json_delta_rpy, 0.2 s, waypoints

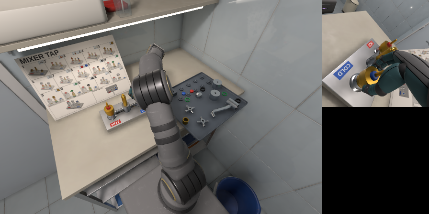R 476 -81 82, 0 0 -100, 4 100 0, 36, tips 12 13 105, 20 62 105, 6 62 105. Base. Head -34 50. Camera 4 115 591, 53 -36 -77, -56 -83 0

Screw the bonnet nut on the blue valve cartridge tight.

{"arm": {"position": {"x": 0.0, "y": 0.5, "z": 0.2}, "rotation": {"roll": 0.0, "pitch": 0.0, "yaw": -14.5}, "grip": 0.26, "thumb": {"thumb_x": 1.0, "thumb_y": 15.0, "thumb_z": -3.0}, "index": {"index_x": -0.8, "index_y": -7.4, "index_z": -1.0}, "middle": {"middle_x": -0.2, "middle_y": -7.5, "middle_z": -2.0}}, "base": {"forward": 0.0, "left": 0.1, "turn_left": 0.0}, "head": {"pan": -0.1, "tilt": 0.0}}
